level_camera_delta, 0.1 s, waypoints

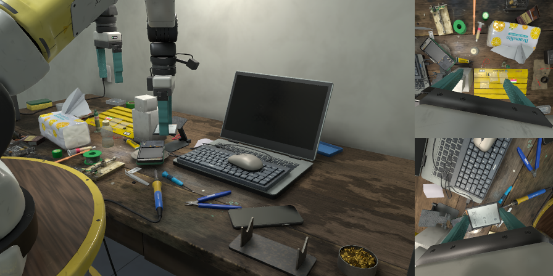R -114 306 941, 0 100 0, 0 0 -100, 83. L -322 215 1187, 0 100 0, -63 0 78, 110. Camera 433, 0 34 94, 100 0 0

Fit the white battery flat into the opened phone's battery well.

R430540540500495500496 L500500500
